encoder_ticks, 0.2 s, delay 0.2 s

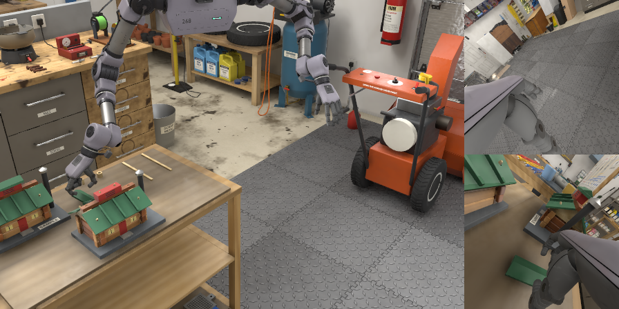R joints -22 27 81 -15 -50 89, 275 -553 787, 0 0 -100, 39 -92 0, 30, tips 15 15 108, 24 78 110, 5 44 74, -11 40 66, -27 38 59. L joints -49 58 117 7 -29 52, 302 443 931, 0 0 -100, -100 0 0, 96, tips 15 12 123, 26 -105 124, 5 -106 125, -16 -106 122, -40 -102 103. Torso joints 595. Base. Camera 1825 -535 1755, -82 30 -49, 35 94 -1
1794,2357,2971,1879,1477,3057,30,15,15,108,24,78,110,5,44,74,-11,40,66,-27,38,59,1492,2711,3378,2128,1716,2641,96,15,12,123,26,-105,124,5,-106,125,-16,-106,122,-40,-102,103,595,0,0,2048

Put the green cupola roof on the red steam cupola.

1795,2350,2946,1866,1503,3063,30,15,15,108,24,78,110,5,44,74,-11,40,66,-27,38,59,1491,2712,3377,2127,1717,2643,96,15,12,123,26,-105,124,5,-106,125,-16,-106,122,-40,-102,103,595,0,0,2048
